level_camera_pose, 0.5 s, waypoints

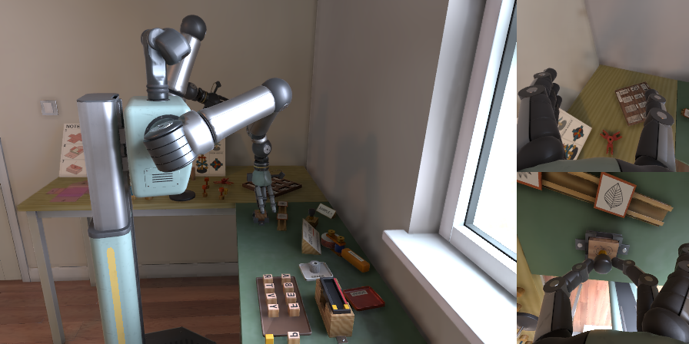R 20 555 1284, 0 100 -1, 28 -1 -96, 24, tips 0 -21 145, 23 102 129, 0 20 147, -23 102 129. L -132 235 1701, 75 40 52, 47 23 -85, 126, tips 0 76 145, 23 -74 147, 0 -74 147, -23 -74 147. Base. Camera 627, 1 31 95, 100 -2 0
R505639571500600499528499404024t500500500i500500500m500500500r500500500 L467559675575540552547523415126t500500500i500500500m500500500r500500500 B500500500

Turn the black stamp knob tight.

R505640571500600500481500402005t500526487i500491508m500462478r500491508
